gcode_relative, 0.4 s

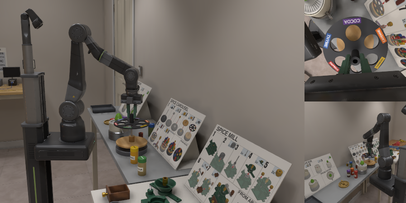R 411 -107 203, 0 0 -100, 97 -22 0, 23. Camera 474 -1651 641, 3 97 -22, 100 -3 2

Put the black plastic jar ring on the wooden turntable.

G91 G1 X0.1 Y-0.1 Z-60.0 A0.0 B0.0 C0.0 S0.0
